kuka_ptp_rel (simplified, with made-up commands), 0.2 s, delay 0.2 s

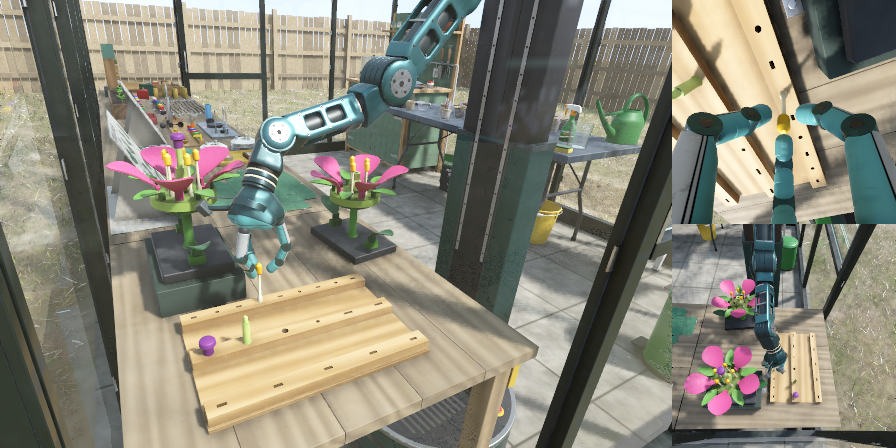R joints 3 33 43 32 -47 127, 602 10 107, 0 0 -100, -84 -55 0, 27, tips 0 -22 152, 19 11 153, -19 11 152. Torso joints 826. Base. Camera 877 646 509, -53 -74 -41, -83 56 4

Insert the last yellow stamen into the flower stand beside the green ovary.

PTP_REL {A1 0.01, A2 -0.29, A3 0.64, A4 -0.14, A5 -0.27, A6 0.20}
GRIP(23.1)
SET_thumb({thumb_x 0.0, thumb_y 3.2, thumb_z -0.1})
SET_index({index_x -3.6, index_y -2.0, index_z 0.0})
SET_middle({middle_x 2.3, middle_y -1.7, middle_z 0.0})
